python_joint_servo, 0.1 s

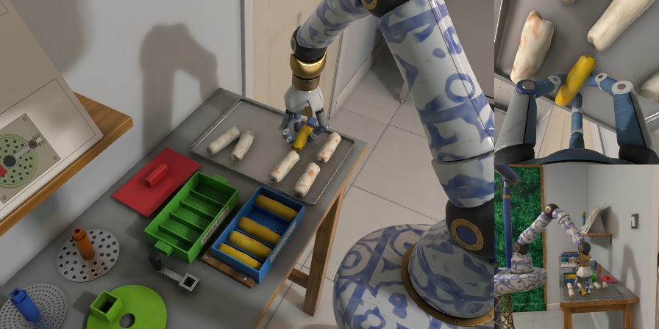R joints 23 40 -13 101 13 40 -50, 462 -262 24, 0 -1 -100, 99 11 0, 32, tips 0 -26 147, 20 12 146, -20 12 146. Torso joints 523. Base. Camera 143 491 754, 37 -59 -72, -85 -52 -1
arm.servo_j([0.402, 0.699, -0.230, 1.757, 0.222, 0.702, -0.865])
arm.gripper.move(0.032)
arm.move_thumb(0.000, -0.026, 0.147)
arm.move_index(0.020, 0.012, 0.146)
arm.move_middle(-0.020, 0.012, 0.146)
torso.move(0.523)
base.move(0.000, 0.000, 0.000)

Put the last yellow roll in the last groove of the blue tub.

arm.servo_j([0.389, 0.643, -0.239, 1.765, 0.203, 0.749, -0.862])
arm.gripper.move(0.017)
arm.move_thumb(0.000, -0.022, 0.145)
arm.move_index(0.019, 0.011, 0.145)
arm.move_middle(-0.018, 0.010, 0.145)
